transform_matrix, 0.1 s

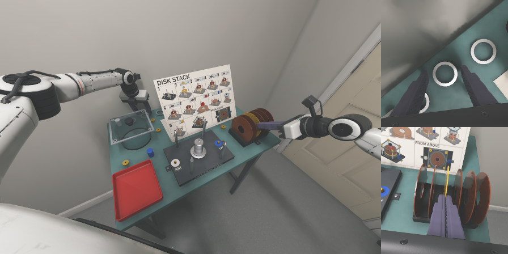R 623 -182 972, 57 52 -64, 67 -74 0, 1. L 658 441 892, 27 6 -96, 21 -98 0, 65. Base. Head 15 45. Camera 148 20 1368, 69 18 -71, 25 -97 0
right matrix: 0.473 0.670 0.572 0.623 0.428 -0.742 0.516 -0.182 0.770 0.000 -0.638 0.972; gripper: 0.001
left matrix: 0.939 0.212 0.270 0.658 0.204 -0.977 0.057 0.441 0.276 0.002 -0.961 0.892; gripper: 0.065
base: 0.000 0.000 0.000
head: 0.255 0.783

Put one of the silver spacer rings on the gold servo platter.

right matrix: 0.470 0.670 0.575 0.623 0.424 -0.742 0.519 -0.183 0.774 0.000 -0.633 0.989; gripper: 0.000
left matrix: 0.939 0.212 0.270 0.659 0.204 -0.977 0.057 0.441 0.276 0.002 -0.961 0.892
